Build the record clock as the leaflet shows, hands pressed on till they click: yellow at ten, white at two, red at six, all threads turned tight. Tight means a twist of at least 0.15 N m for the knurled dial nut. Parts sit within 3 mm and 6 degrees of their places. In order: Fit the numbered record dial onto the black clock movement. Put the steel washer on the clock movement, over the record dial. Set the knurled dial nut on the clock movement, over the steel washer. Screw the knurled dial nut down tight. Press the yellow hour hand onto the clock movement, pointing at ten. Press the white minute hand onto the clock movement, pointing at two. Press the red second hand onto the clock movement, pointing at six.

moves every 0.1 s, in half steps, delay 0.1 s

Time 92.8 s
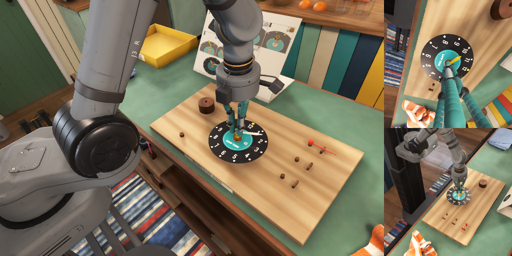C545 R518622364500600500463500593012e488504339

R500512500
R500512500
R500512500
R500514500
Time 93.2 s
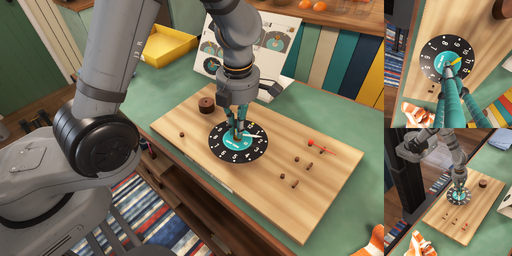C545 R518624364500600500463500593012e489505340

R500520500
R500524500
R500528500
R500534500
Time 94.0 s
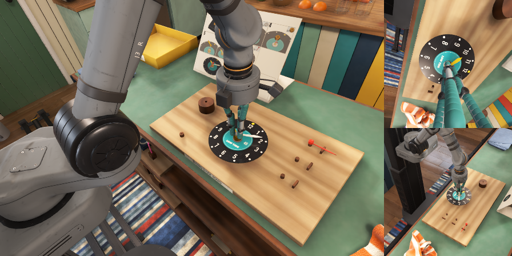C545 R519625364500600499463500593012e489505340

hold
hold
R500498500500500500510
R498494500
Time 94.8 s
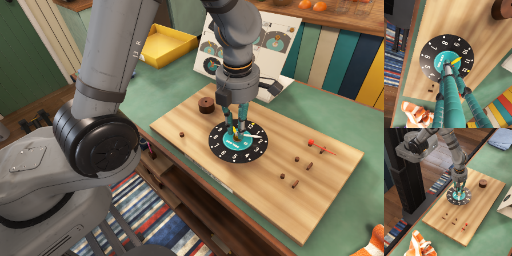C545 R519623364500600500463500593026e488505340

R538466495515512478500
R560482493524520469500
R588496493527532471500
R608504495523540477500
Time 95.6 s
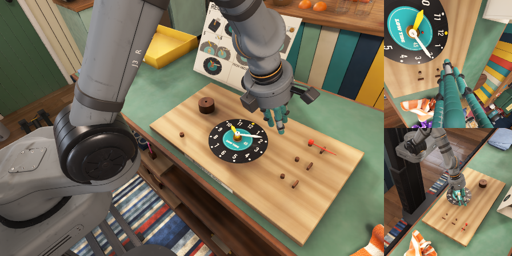C545 R549619362529595516499484599027e493505331

R554514499498518512500
R544512499496514513500
R536510502496512515500
R532510502494510515500
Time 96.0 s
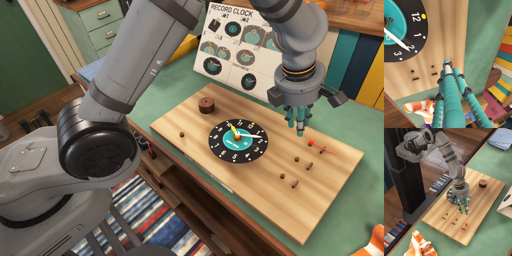C545 R561623361521597510516487598027e503514335

R528512501494508513500
R524512501494506513500
R522510501496506513500
R520512502495506511500
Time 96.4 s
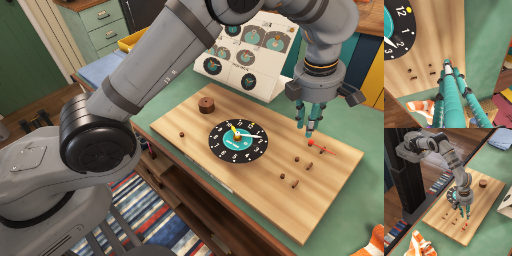C545 R567625361510599504523493597027e511525338

R520516500495506509500
R516520500495504509500
R512526501497504506500
R508530501
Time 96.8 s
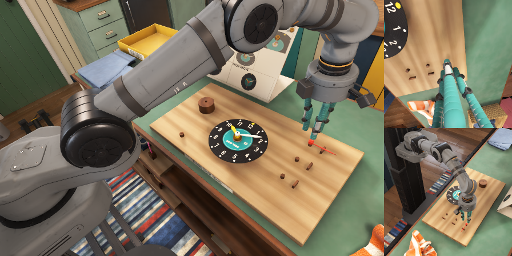C545 R571628361501600501527499596026e517537341

R506520499
R502506502500500500500
hold
hold
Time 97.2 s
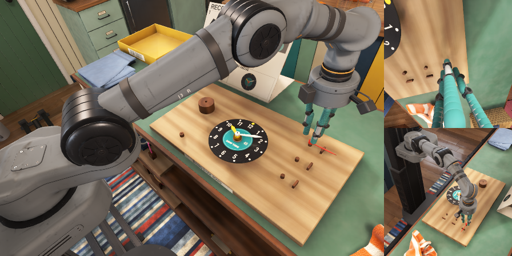C545 R572633361500600500529500596027e519543342

R500512498
R500522496
R501526496
R502522498
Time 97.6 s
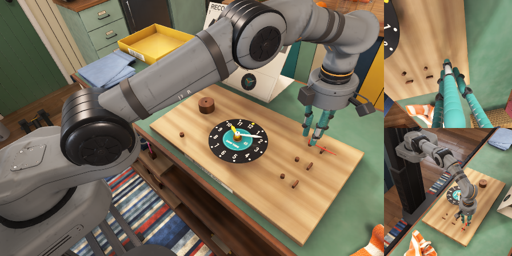C545 R572635361500600500528500596026e519544342

R502512498
R500504498
hold
R500500500500500500473
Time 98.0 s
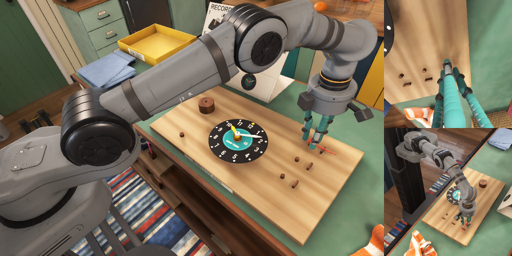C545 R573638360500600500529500596027e520545342

hold
hold
hold
hold
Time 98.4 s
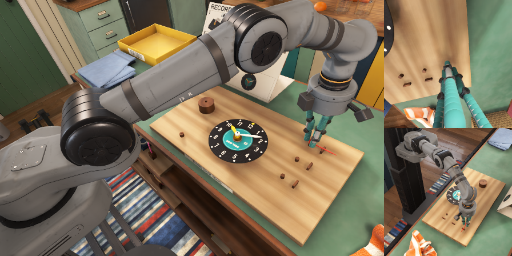C545 R573638360500600500529500596015e520545342

hold
hold
hold
hold
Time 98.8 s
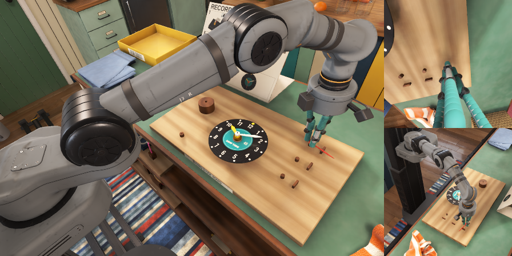C545 R573638360500600500529500596013e520545342

hold
R498480500500502498500
R496462500502502498500
R492460501503506496500
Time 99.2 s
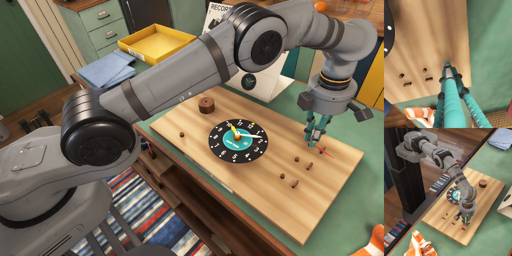C545 R572637360500600500529500596013e519543341

R486472500503510494500
R484480500503510492500
R480484500505512489500
R478484499507514489500
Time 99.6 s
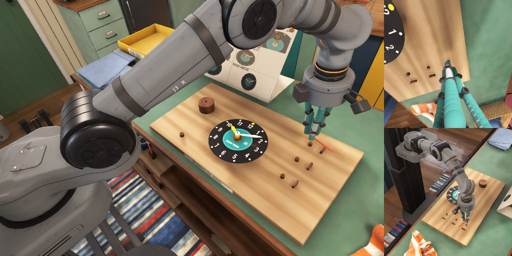C545 R570630361506600502534496594013e515532340

R476484499509514489500
R476482499509516489500
R472482501509518489500
R468480500511522489500
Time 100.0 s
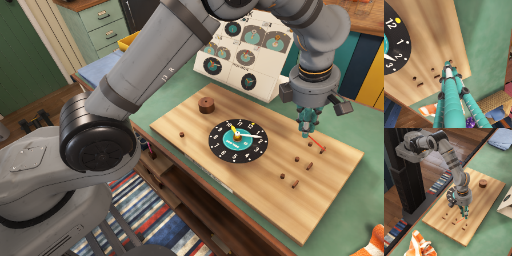C545 R565626361516599507544487589013e508520337

R466478500513526488500
R460478499513530492500
R452478502516536496500
R440474503518548500500
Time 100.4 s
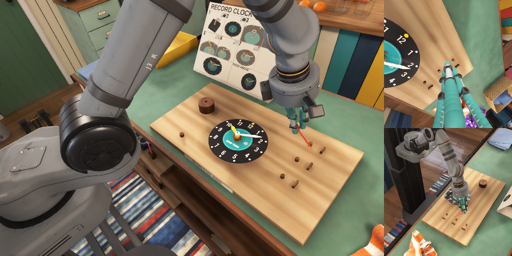C545 R557621361526596512558474577013e499509335

R428472503523560505500
R410474503524578515500
R398478505524590527500
R398492509511586537500
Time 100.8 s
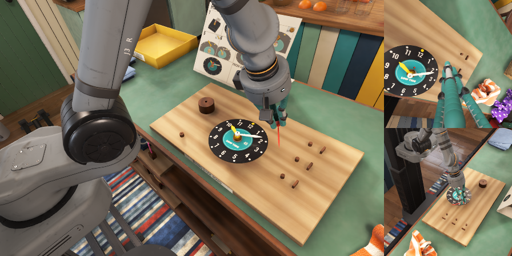C545 R542615362530594515586467538013e486500335

R406508510497576545500
R430518507489558540500
R452524504486538532500
R472524501489522522500
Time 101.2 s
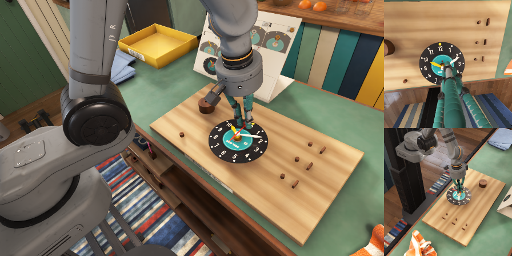C545 R523615364510599505598491484013e479498342

R488520501495510511500
R496510500
R498502498
hold
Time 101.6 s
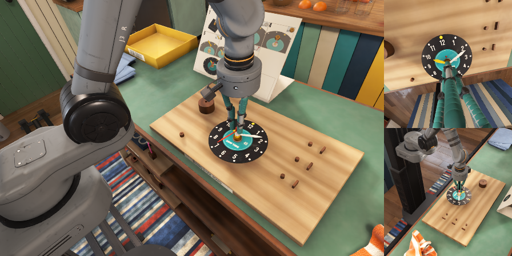C545 R519619364499600500597500474013e483502346

R500500500
hold
R500502500500488500500
R500502500500476500500
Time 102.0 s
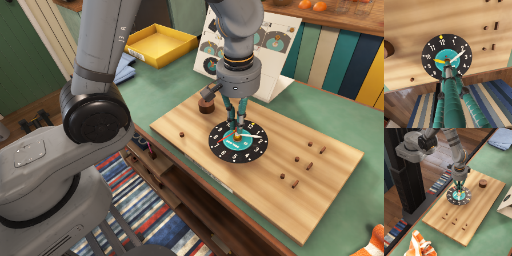C545 R519619364500600500597500474013e483501346

R500502500500474500500
R500502500500478498500
R500500500500486498500
R500500500
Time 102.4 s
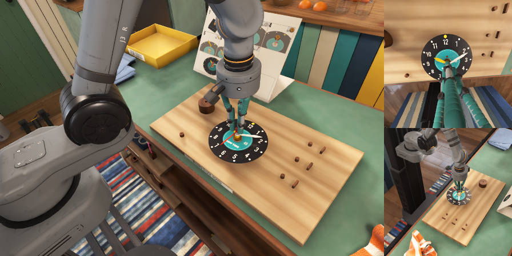C545 R519620364500600500600500491013e483501346

R500500500
hold
hold
R500504500
R500510500
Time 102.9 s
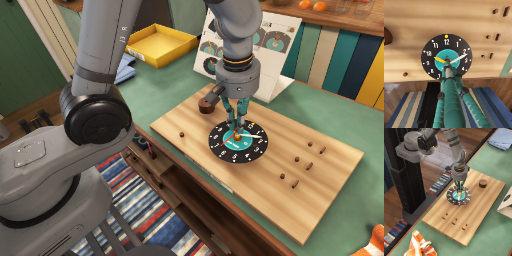C545 R519620364500600500600500493013e483501346

R500512500
R500512500
R500510500
R500512500
